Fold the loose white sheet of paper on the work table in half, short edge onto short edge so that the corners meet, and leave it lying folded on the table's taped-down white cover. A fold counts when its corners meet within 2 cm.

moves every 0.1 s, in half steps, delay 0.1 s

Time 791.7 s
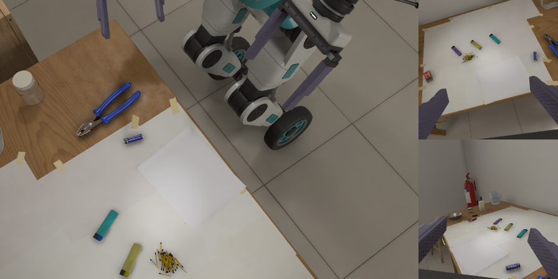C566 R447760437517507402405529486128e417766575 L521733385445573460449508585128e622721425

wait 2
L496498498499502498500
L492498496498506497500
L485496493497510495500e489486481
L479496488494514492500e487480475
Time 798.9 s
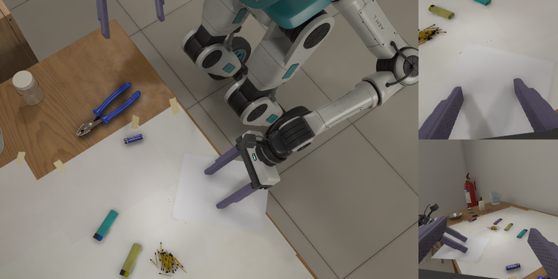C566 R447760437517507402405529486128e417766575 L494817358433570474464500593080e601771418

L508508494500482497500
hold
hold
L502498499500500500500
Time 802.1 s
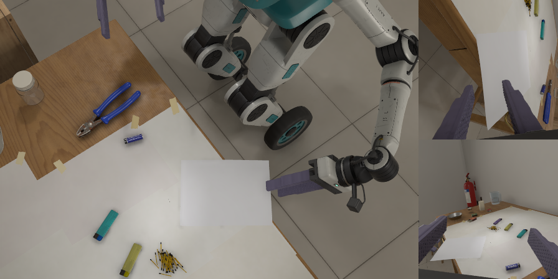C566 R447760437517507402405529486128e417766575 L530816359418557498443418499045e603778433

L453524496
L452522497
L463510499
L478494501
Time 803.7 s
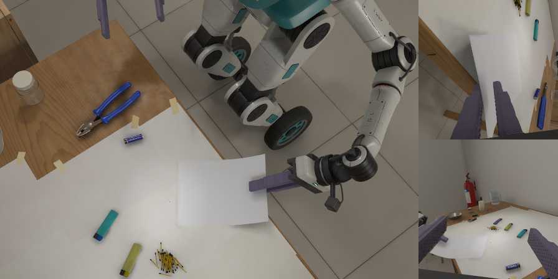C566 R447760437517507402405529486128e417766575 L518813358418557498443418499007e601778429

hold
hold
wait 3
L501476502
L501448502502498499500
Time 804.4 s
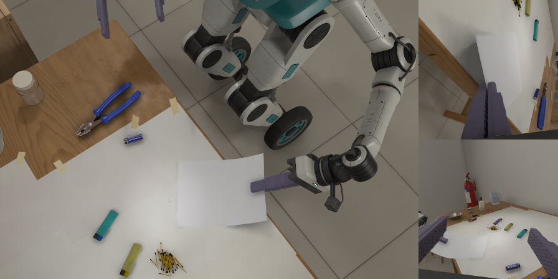C566 R447760437517507402405529486128e417766575 L518813358418557498443418499002e601779429

L503428505504490492500
L505420511505482487500
L509416516506478484500
L511416519506476481500
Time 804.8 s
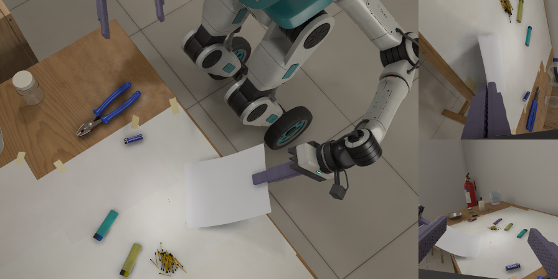C566 R447760437517507402405529486128e417766575 L519799359422562493438422493002e606773429

L515420521508474480500
L517424525508472480500
L518432526509470479500
L522444528509470479500
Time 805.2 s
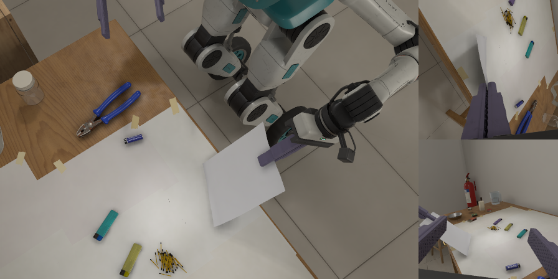C566 R447760437517507402405529486128e417766575 L522781364435573482430432477002e611765426

L524458527509472479500
L526474526509472479500
L523496523509474481500
L519520516507478485500
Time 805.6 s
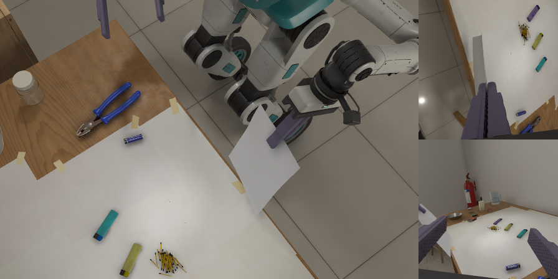C566 R447760437517507402405529486128e417766575 L527771370453584474428446457002e612757420

L505544504503488493500
L486556490496496505500
L466546475487500516500
L450524464480500527500
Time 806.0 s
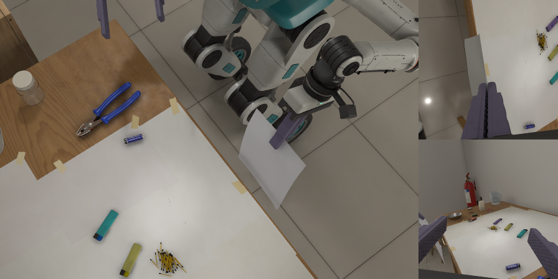C566 R447760437517507402405529486128e417766575 L528779371459586470430450449002e613757422

L444510459478500531500
L444506459478500531500
L444504459478500531500
L445504460476500532500e483542534
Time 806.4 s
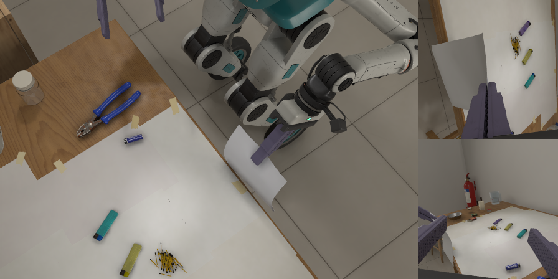C566 R447760437517507402405529486128e417766575 L517783363443571458443430458002e612766430

L449506463476500532500
L453506465476500532500
L456506465478500531500
L457506467478500531500
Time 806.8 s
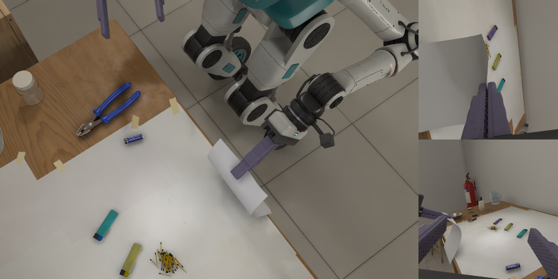C566 R447760437517507402405529486128e417766575 L505785355429548448461412472002e607776437

L458506468476500532500e477528516
L458506471478500531500e487512499
L463514475479500529500e503488473
L472526481481500525500
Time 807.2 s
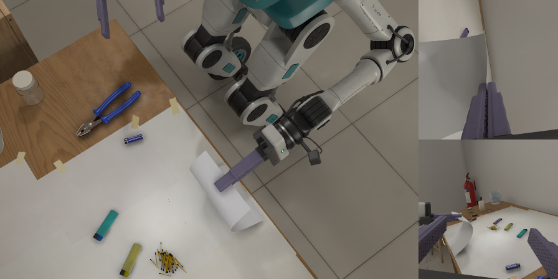C566 R447760437517507402405529486128e417766575 L496786348421521442483402488002e602782439

L492544489489498515500
L509556499498498501500
L512556504507500490500
L509550506515500480500
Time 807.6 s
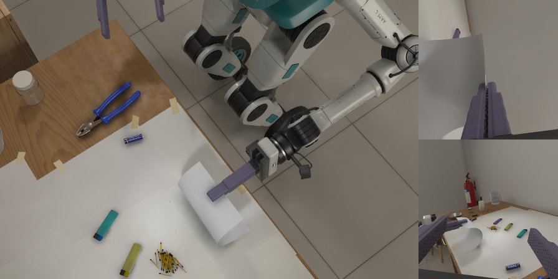C566 R447760437517507402405529486128e417766575 L493795345420507441495400496002e606773429

L506536505517500478500
L505526507513500484500
L503514500507500490500
hold
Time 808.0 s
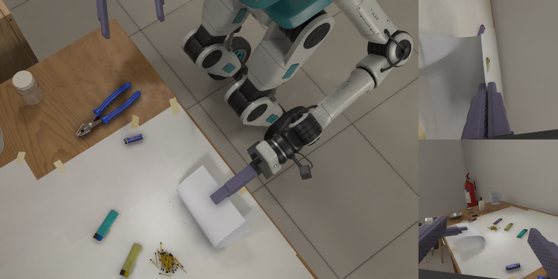C566 R447760437517507402405529486128e417766575 L494803347422524442481403486002e600783439

hold
hold
hold
L506502505505500494500
L511504509511500485500
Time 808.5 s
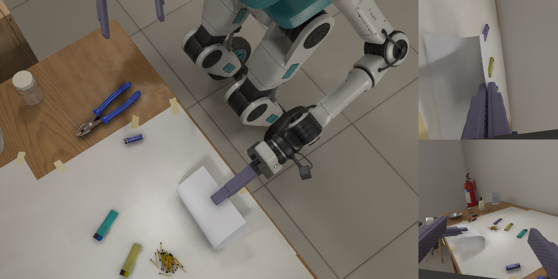C566 R447760437517507402405529486128e417766575 L494804346422526443479403485002e599784439

L512510511517500478500
L514516510519500475511
L512518506519500475500
L508518504519500475519
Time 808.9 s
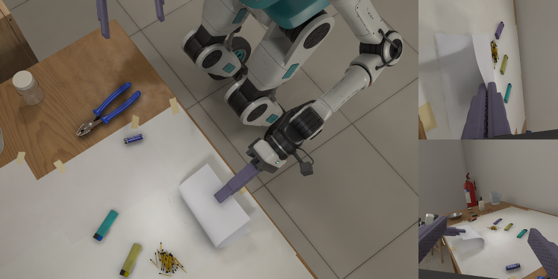C566 R447760437517507402405529486128e417766575 L497806349427543447465410474002e596786440

L504516502520500473500
L505512504519500472506
L505510504519502472500
L507508503520504473506
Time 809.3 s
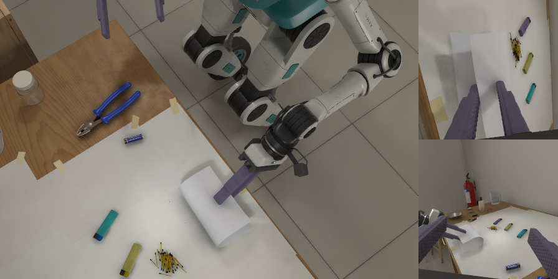C566 R447760437517507402405529486128e417766575 L499809349438564454448423462027e594784430

L508506501522504472500
L510506503521506471504
L508504501519506472500
L507502500519506472503
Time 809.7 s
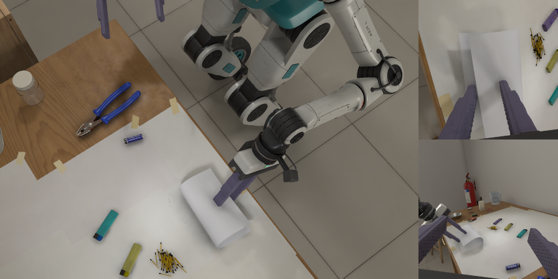C566 R447760437517507402405529486128e417766575 L500811350453582467433443454037e591777414

L507500500519506472500
L507498500519504472500
L506496498519504472500
L506496498516506471500
